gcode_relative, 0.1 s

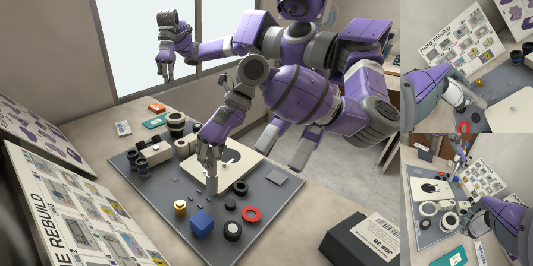R 446 -310 218, 0 0 -100, 76 65 0, 4, tips 15 37 125, 24 56 125, 6 57 125, -10 40 66. L 619 77 158, 0 0 -100, -100 -1 0, 16, tips 15 -32 123, 24 -63 125, 5 -64 125, -10 -43 56. Base. Camera 932 361 514, -58 -60 -55, -72 69 -1

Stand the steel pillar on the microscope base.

T1 G91 G1 X0.0 Y0.0 Z0.0 A0.0 B0.0 C0.0 S4.3
T2 G91 G1 X-7.5 Y-11.9 Z2.4 A0.0 B0.0 C0.0 S1.9
